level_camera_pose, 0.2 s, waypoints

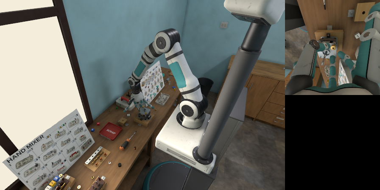R -15 810 909, 13 99 -3, -6 4 100, 31, tips 0 -24 146, 111 -36 130, 14 19 146, -14 19 147, -109 -35 132. Base. Camera 958, 1 60 80, 100 -2 0
R496702477513599497494504600031t500500500i500500500m500500500r500500500l500500500 B500500500

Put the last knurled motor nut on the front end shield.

R494698473513599496489505599032i502499498l495498495
